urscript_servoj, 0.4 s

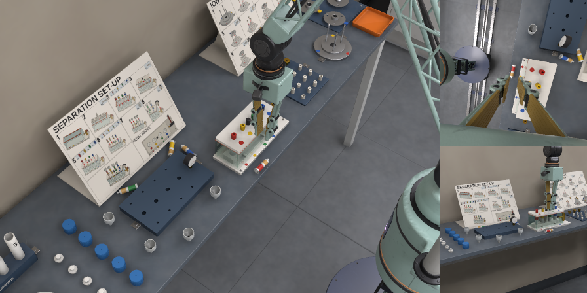R joints -6 28 128 7 28 88, 585 79 168, -6 5 -100, 100 4 -6, 25. Torso joints 160. Camera 30 1064 1492, 37 -50 -78, -80 -60 1
servoj([-0.1089, 0.4808, 2.2291, 0.1169, 0.4868, 1.5354])
rq_move(219)
set_torso([0.160])

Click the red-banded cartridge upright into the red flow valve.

servoj([-0.2600, 0.5261, 2.2705, -0.3338, 0.4170, 2.1604])
